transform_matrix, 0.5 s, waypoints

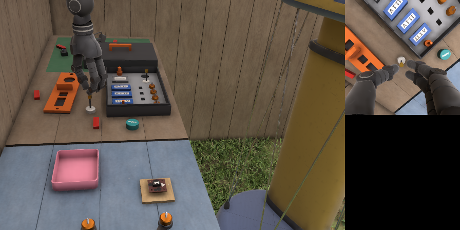R 723 -353 900, -4 2 -100, -34 94 3, 16, tips 0 -20 176, 15 19 178, -15 18 178. Base. Camera 1038 614 1412, -48 -71 -52, -85 52 7
matrix: -0.940 -0.340 -0.038 0.723 -0.341 0.940 0.023 -0.353 0.027 0.035 -0.999 0.900; gripper: 0.016; thumb: 0.000 -0.020 0.176; index: 0.015 0.019 0.178; middle: -0.015 0.018 0.178
base: 0.000 0.000 0.000

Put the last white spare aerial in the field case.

matrix: -0.936 -0.350 -0.028 0.730 -0.351 0.936 0.024 -0.350 0.018 0.032 -0.999 0.894; gripper: 0.017; index: 0.015 0.019 0.179
